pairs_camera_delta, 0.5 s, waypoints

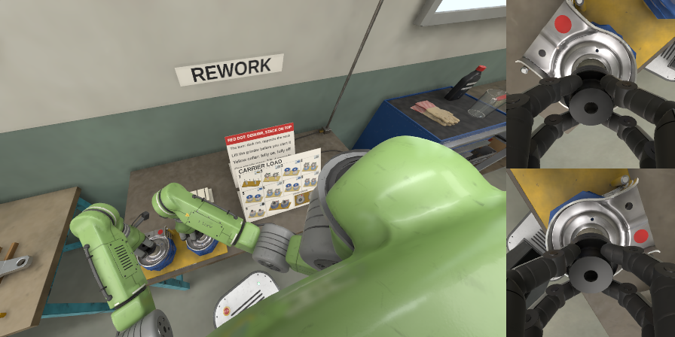R -224 239 681, 0 61 80, 10 -79 60, 17, tips 19 -16 145, 18 17 145, -18 16 145, -18 -15 146. L -406 290 649, 0 60 80, 87 40 -30, 15, tips 19 16 146, 18 -16 146, -18 -16 145, -18 16 146. Base. Camera 865, 0 -60 -80

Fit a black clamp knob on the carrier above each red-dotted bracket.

R: position x=+2 y=+12 z=+16 rotation rx=+0.3 ry=-5.7 rz=-7.3 grip=-15 thumb thumb_x=-1 thumb_y=+14 thumb_z=-6 index index_x=+2 index_y=-24 index_z=-11 middle middle_x=+2 middle_y=-21 middle_z=-10 ring ring_x=+2 ring_y=+24 ring_z=-11 | L: position x=+1 y=+9 z=+10 rotation rx=+0.1 ry=-4.7 rz=-6.1 grip=-14 thumb thumb_x=-1 thumb_y=-16 thumb_z=-7 index index_x=+1 index_y=+24 index_z=-10 middle middle_x=+1 middle_y=+24 middle_z=-11 ring ring_x=+1 ring_y=-23 ring_z=-11 | base forward=+0 left=+0 turn_left=+0.0
